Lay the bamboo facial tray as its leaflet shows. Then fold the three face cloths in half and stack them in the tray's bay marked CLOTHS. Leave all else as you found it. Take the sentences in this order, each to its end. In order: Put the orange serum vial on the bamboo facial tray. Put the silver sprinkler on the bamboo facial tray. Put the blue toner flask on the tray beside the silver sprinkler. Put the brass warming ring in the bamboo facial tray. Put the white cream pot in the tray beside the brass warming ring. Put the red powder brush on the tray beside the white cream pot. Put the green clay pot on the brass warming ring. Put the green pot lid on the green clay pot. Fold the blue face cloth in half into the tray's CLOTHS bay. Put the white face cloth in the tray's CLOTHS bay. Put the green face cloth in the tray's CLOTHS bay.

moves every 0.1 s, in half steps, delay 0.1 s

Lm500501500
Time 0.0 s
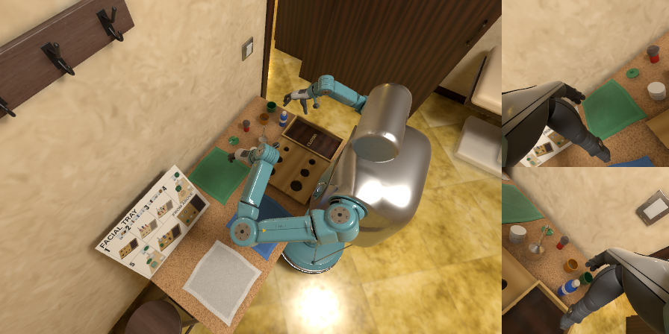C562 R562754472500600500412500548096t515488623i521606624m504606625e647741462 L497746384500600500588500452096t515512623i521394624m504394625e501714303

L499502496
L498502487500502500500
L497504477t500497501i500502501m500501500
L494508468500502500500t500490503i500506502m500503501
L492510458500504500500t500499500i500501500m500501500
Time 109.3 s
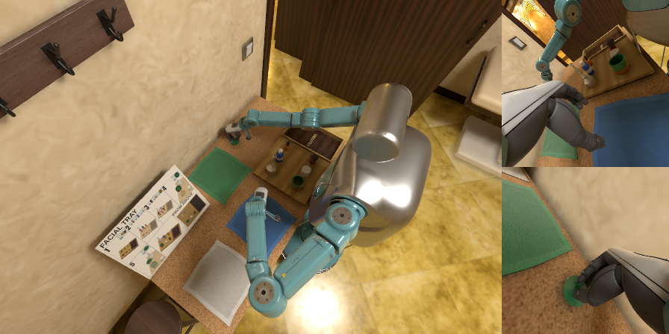C562 R481798453500600500403500524011t515530624i521557625m504555625e573731436 L516764347500600500485500401070t515496625i521411626m504410625e516697255

Ri499493497m500496498
Rt500508498i499496499m500497499
hold
hold
R500492500t500509498i500495498
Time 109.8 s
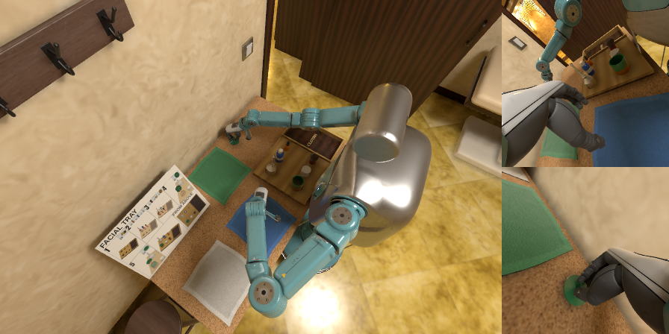C562 R481798453500600500403500524008t515532624i521556625m504556625e573732435 L516764347500600500485500401070t515496625i521411626m504410625e516697255

R502482500
R502468498
R505458497
R512452500500498502500t500507497
R524452505498496502500
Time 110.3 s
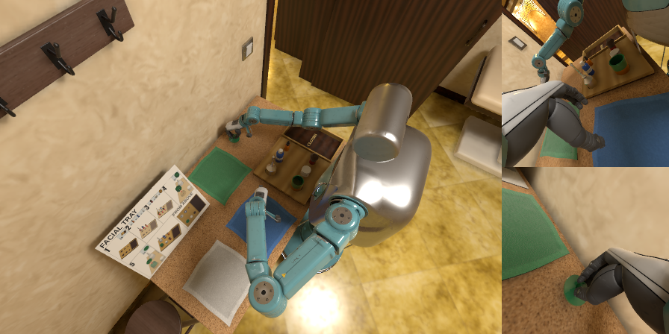C562 R482789453500600500403500524008t515533624i521556625m504556625e578735439 L516764347500600500485500401070t515496625i521411626m504410625e516697255

R546464514498490500500t500509497i500495498m500496498
R569476522500482500500t500511497i500494498
R583484525500478500500m500495498
R585486526500478500500t500511497i499493498
R585486526498480498500
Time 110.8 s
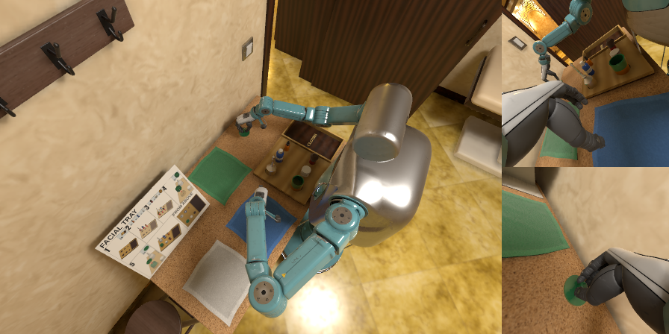C562 R498782458499600500401499511007t515534624i522555625m504556625e591742447 L516764347500600500485500401070t515496625i521411626m504410625e516697255

R584486527498480498500m501494497
R584486527500478500500
R584486527500478500500
R582486527498480500500
R583486525498480500500
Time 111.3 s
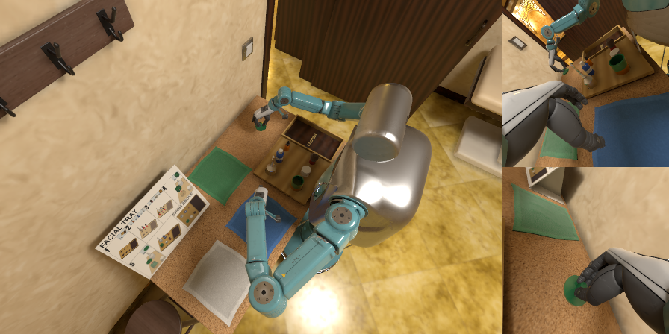C562 R523778465499600500401499490007t515533624i521555625m504556625e616744460 L516764347500600500485500401070t515496625i521411626m504410625e516697255

R580488516498476500500
R579490504500472500500
R576492489500470500500
R572492478498466498500
R569492473498464498500
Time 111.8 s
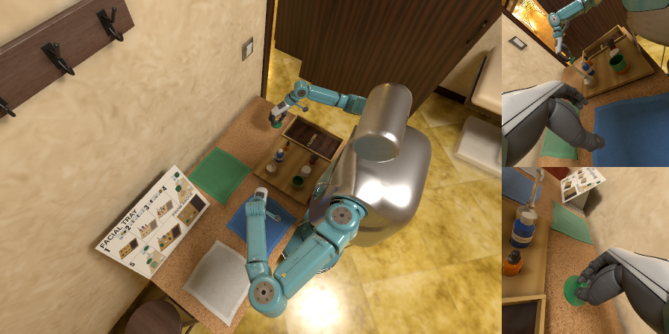C562 R544775465499600500407499464007t515533624i521555625m504556625e635739466 L516764347500600500485500401070t515496625i521411626m504410625e516697255

R569494471500464500500
R571494472500464500500
R571494472498464500500
R569494473498464500500
R564494474500468500500
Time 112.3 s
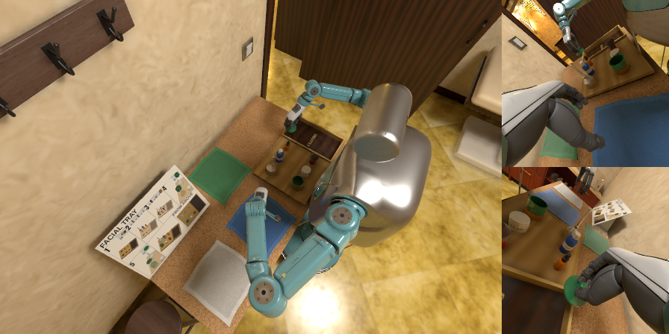C562 R563773457499600500424499435007t515533624i521555625m504556625e650732469 L516764347500600500485500401070t515496625i521411626m504410625e516697255

R540496484500480498500
Rt501509498i499495498m500495498
R500500500t501508498i500496498
R500500500498500500500m500496498
hold
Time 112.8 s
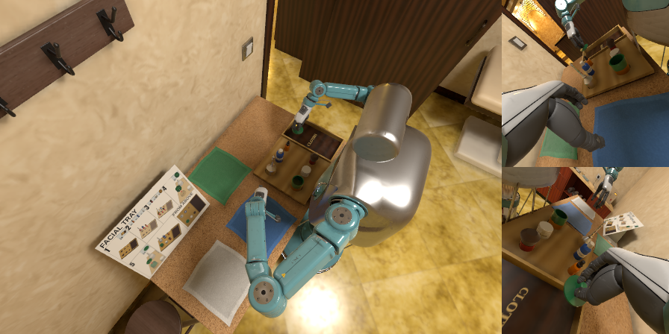C562 R568773455500600499430499428007t515533624i521555625m504556625e653730469 L516765347500600500485500401070t515496625i521411626m504410625e516697255

hold
R516496481502488500500
R531494459502476500500e515496497
R523494437502474500500
R502496421500476498500
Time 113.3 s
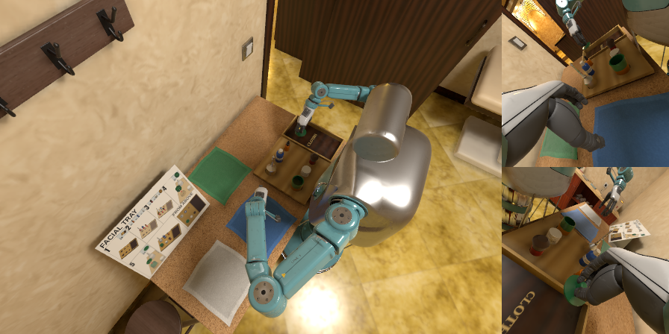C562 R572772447499600500440500420007t515533624i522555625m504556625e655730469 L516764347500600500485500401070t515496625i521411626m504410625e516697255

R487498414500478498500
R486498411498480500500
R483498413498484500500
R479498414500490500500
R473498415500494500500
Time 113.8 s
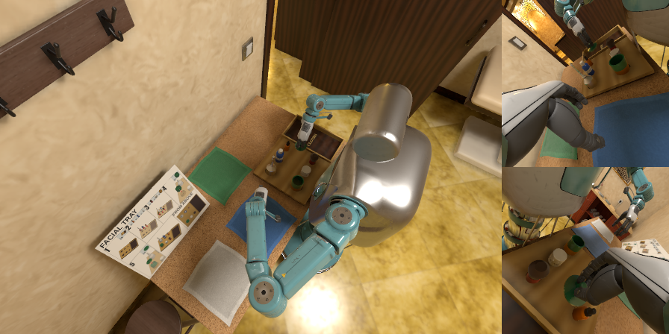C562 R568772424500600501454501411007t515533624i522555625m504556625e642740465 L516764347500600500485500401070t515496625i521411626m504410625e516697255

R468498416e443546462
R468498418e442544455
R472498417e444538456
R487498416e456534456
R501498416
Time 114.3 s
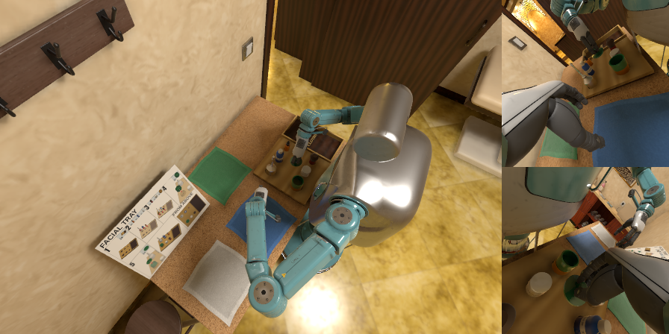C562 R561771401500600500455501411007t515533624i522555625m504556625e627750454 L516765347500600500485500401070t515496625i521411626m504410625e516697255

R507498424
R510500433
R509504447
R508508461
R505510476
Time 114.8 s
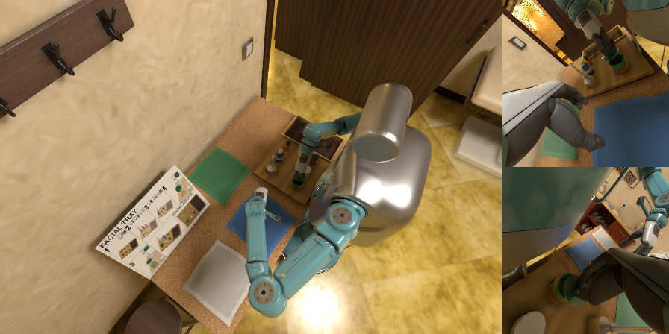C562 R563772384500600500455501411007t515533624i522555625m504556625e623756444 L516764347500600500485500401070t515496625i521411626m504410625e516697255

R503512486
hold
hold
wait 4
R500502500
R500504500
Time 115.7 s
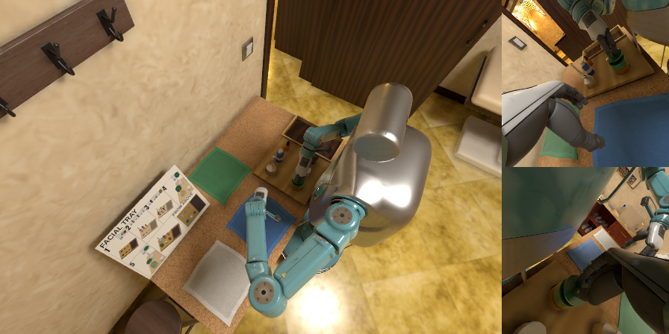C562 R564774383500600500455500411007t515533624i522555625m504556625e623756443 L516764347500600500485500401070t515496625i521411626m504410625e516697255

R502504500
R502506500
R500506500
R500508500
R500510500
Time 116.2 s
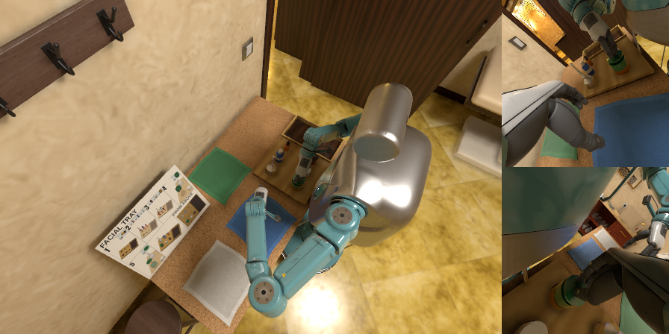C562 R564775383500600500455500411007t515533624i522555625m504556625e624756443 L516764347500600500485500401070t515496625i521411626m504410625e516697255

R500510500
R500510498
R500508498
R500508500
R500506500
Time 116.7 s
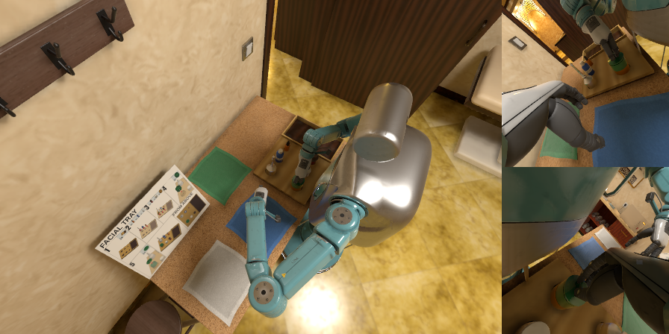C562 R564778383500600500455500411007t515533624i522555625m504556625e626756443 L516764347500600500485500401070t515496625i521411626m504410625e516697255

R500506500
R500506500
R500500500
Rt500510497m500496498
hold
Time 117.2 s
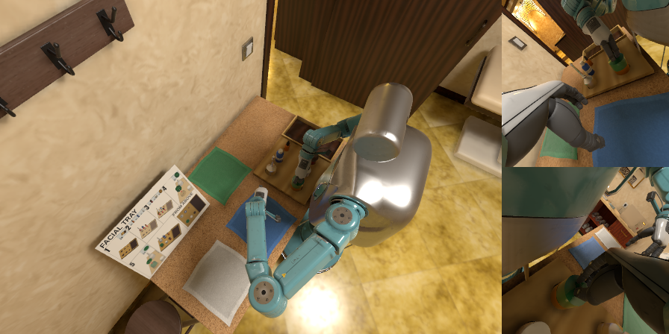C562 R564778383500600500455500411007t515533624i522555624m504555625e626756443 L516765347500600500485500401070t515496625i521411626m504410625e516697255

hold
Rm501495498
hold
Rt500507498i499497499m501496499
Rt500502500i500499500m500499500
Rt500499500i500501500m499500500
Rt500499500i500501500m499502500
Rt500498500i500502500m500502500
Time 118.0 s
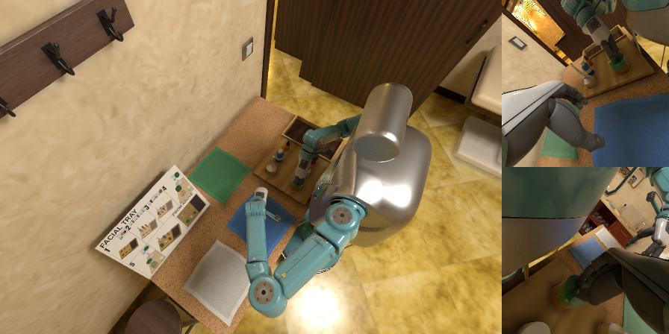C562 R564778383500600500455500411010t515531624i522556625m504557625e626756443 L516764347500600500485500401070t515496625i521411626m504410625e516697255

Rt500498500i500503500m500503500
Rt500495500i500508500m500508500
Rt500490500i500513500m500514500
Rt500489500i500515501m500515500
Rt500493500
hold
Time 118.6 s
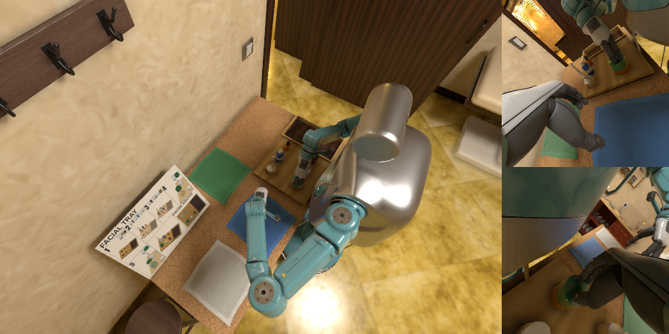C562 R564779383500600500455500411035t515521625i522571625m504572625e626756443 L516764347500600500485500401070t515496625i521411626m504410625e516697255

hold
hold
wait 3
R500496500
R500490500t500499500i499501500
R500484500
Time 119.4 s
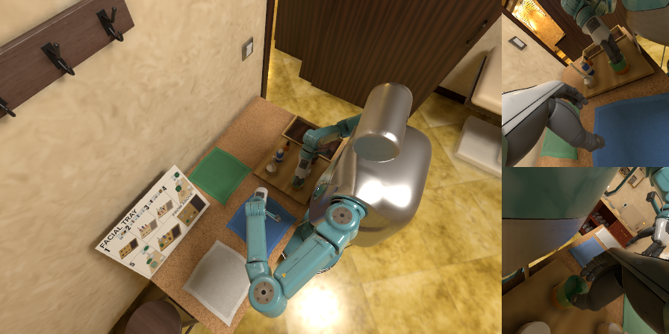C562 R564778383500600500455500411040t515519624i522574626m504575625e626756443 L516764347500600500485500401070t515496625i521411626m504410625e516697255

R500480500t500498500i500502500m500501500
R500476500
R500472500i500502500m500502500
R500474500
R500478500t500499500
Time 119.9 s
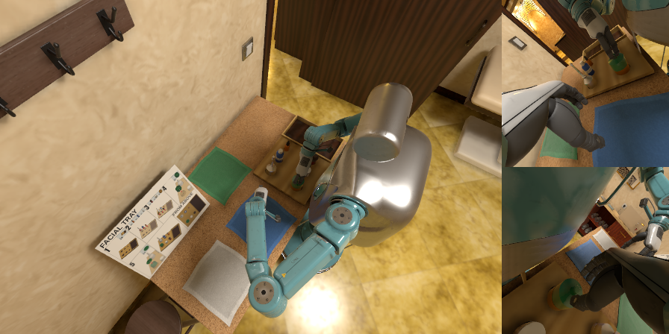C562 R564771383500600500455500411044t515518624i521576626m504576625e622756444 L516764347500600500485500401070t515496625i521411626m504410625e516697255

R500484500
R500488500
hold
hold
hold
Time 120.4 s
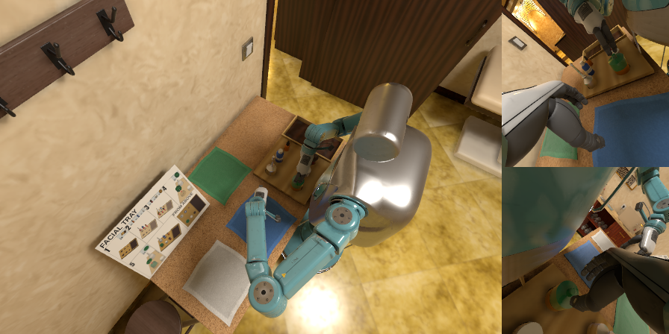C562 R564768383500600500455500411044t515517624i521577626m504577625e620756444 L516764347500600500485500401070t515496625i521411626m504410625e516697255

B498502500
B494508499
B487516497
B479524495
B473531494
B468538493
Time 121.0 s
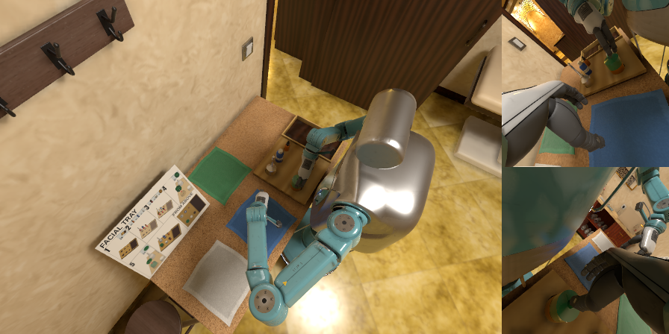C562 R566769373500600500454500411044t515517624i521577626m504577625e624756431 L518765338500600500484500401070t515496625i521411626m504410625e517697243

B464543492
B460547491
B458549491
B458550491
B459549491
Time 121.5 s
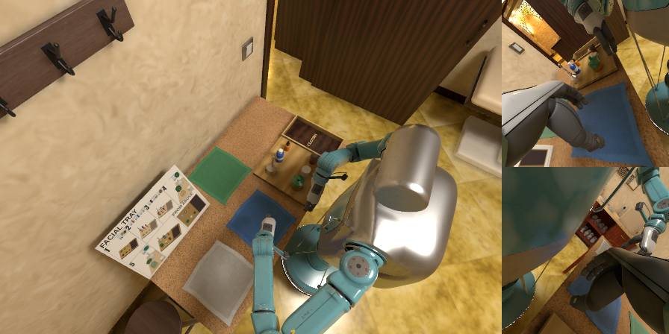C562 R573769342500600500451500413044t515517624i521577626m504577625e633756396 L524764308500600500481500402070t515496625i521411626m504410625e520697213

B460547491
B462544492
B466539493
R500500502 B472534494
B478527495
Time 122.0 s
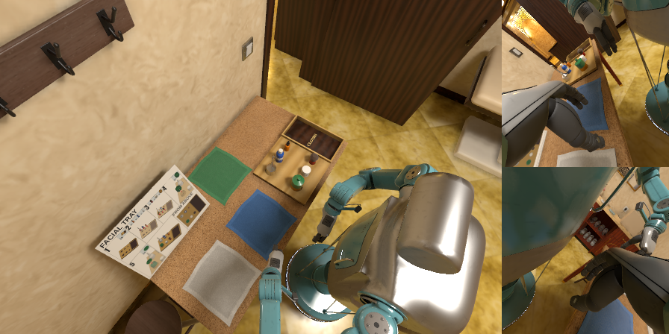C562 R579768311500600500448500414044t515517624i521577626m504577625e640756366 L529764279500600501478500402070t515496625i521411626m504410625e522697185

B484519496
B490511497
hold
hold
R496502507500504500500 L499502506500498500500m500501500 B500500500
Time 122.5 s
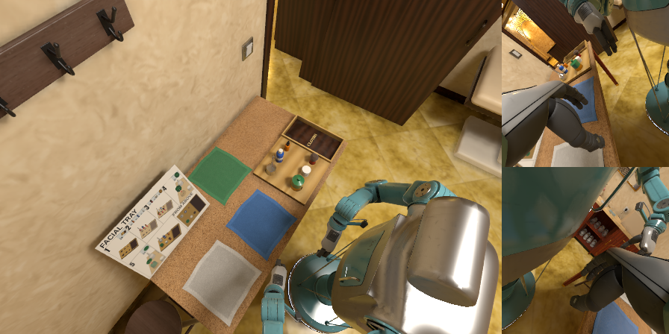C562 R581768302500600500447500415044t515517624i521577626m504577625e642756358 L530764271500600501477500403070t515496625i521411626m504410625e522697179

R496502509500508500500 L499504506500496500500t500497500i500501500
R494502511500510500500 L499504506500494500500t500490500i500505500m500503500
R490504518500514500500i500499500m500499500 L496506511500490500500t500499500i500500499m500501500
R488506526500520500500 L495510515500488500500t500494500i500504500m500503500
R486506530500524500500t501501500m501500500 L494512517500486500500t500502500i500499500m499500500
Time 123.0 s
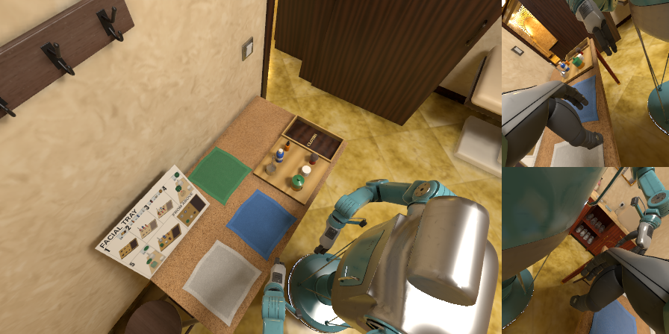C562 R579769306500600500439500420044t515517624i521576626m504576625e645755359 L529766273500600500483500402063t515491625i521413625m504412625e521699181

R485506534500526500500m501500500 L494512519500484500500i500501500m500502500
R482508537500530500500i500499500 L493512523500482500500t500501500i500501500m500502500
R479510541500532500500t500501500m500499500 L493514523500480500500t500496500i500503500
R479510541500532500500m499500500 L493516523500480500500t500499500m500502500
R479508541500532502500t500501500m500499500 L493514523500480500500t500496500i500503500m500502500
